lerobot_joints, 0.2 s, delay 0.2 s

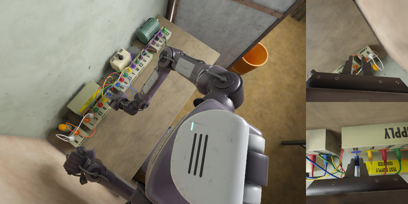R joints 55 19 -127 77 31 -61 98, 536 -61 903, 86 0 -51, 0 100 -1, 12. L joints -17 1 2 129 9 -100 -54, 387 249 1050, 21 0 -98, 68 71 15, 24. Torso joints 928. Base. Camera 173 60 1939, 11 -23 -97, -80 -59 5
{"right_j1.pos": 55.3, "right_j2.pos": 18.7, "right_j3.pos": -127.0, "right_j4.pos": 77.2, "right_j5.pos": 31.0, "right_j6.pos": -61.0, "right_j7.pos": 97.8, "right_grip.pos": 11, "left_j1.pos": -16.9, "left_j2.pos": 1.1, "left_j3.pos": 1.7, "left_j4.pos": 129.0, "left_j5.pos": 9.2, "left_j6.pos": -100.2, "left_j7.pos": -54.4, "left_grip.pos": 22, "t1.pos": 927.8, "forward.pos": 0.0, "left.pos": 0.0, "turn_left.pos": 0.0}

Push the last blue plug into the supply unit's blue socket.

{"right_j1.pos": 53.5, "right_j2.pos": 17.5, "right_j3.pos": -127.0, "right_j4.pos": 73.9, "right_j5.pos": 31.2, "right_j6.pos": -59.7, "right_j7.pos": 98.4, "right_grip.pos": 0, "left_j1.pos": -16.7, "left_j2.pos": 1.2, "left_j3.pos": 1.7, "left_j4.pos": 128.8, "left_j5.pos": 9.1, "left_j6.pos": -100.3, "left_j7.pos": -54.4, "left_grip.pos": 22, "t1.pos": 927.7, "forward.pos": 0.0, "left.pos": -0.2, "turn_left.pos": 0.0}
